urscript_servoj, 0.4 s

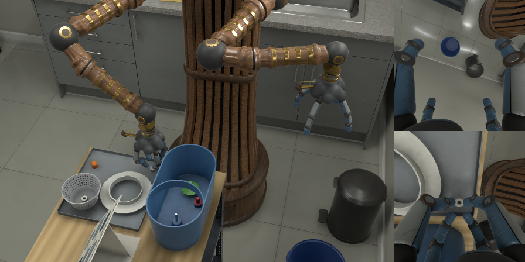R joints 39 88 -129 112 70 -55 -52, 549 -181 56, 0 0 -100, -67 74 0, 34, tips 0 -26 179, 26 0 179, 0 27 179, -26 0 179. L joints -27 89 89 132 -89 -92 -42, 444 481 348, 2 -1 -100, -47 -89 0, 195, tips 0 110 179, 110 0 179, 0 -110 179, -110 0 179. Torso joints 433. Base. Camera 1844 336 1638, -68 -17 -71, -21 98 -3
servoj([0.6888, 1.5349, -2.2536, 1.9587, 1.2271, -0.9647, -0.9102]) # right
rq_move(211) # right
set_thumb([0.000, -0.026, 0.179]) # right
set_index([0.026, 0.000, 0.179]) # right
set_middle([0.000, 0.027, 0.179]) # right
set_ring([-0.026, 0.000, 0.179]) # right
servoj([-0.4743, 1.5513, 1.5553, 2.3026, -1.5459, -1.6095, -0.7406]) # left
rq_move(0) # left
set_thumb([0.000, 0.110, 0.179]) # left
set_index([0.110, 0.000, 0.179]) # left
set_middle([0.000, -0.110, 0.179]) # left
set_ring([-0.110, 0.000, 0.179]) # left
set_torso([0.433])
set_base([0.000, 0.000, 0.0000])

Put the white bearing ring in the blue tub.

servoj([0.6811, 1.5037, -2.2678, 1.9262, 1.2086, -0.9563, -0.9163]) # right
rq_move(207) # right
set_thumb([0.000, -0.028, 0.179]) # right
set_index([0.028, 0.000, 0.179]) # right
set_middle([0.001, 0.027, 0.179]) # right
set_ring([-0.028, 0.000, 0.179]) # right
servoj([-0.4742, 1.5513, 1.5555, 2.3018, -1.5459, -1.6096, -0.7398]) # left
set_base([0.000, 0.000, 0.0001])
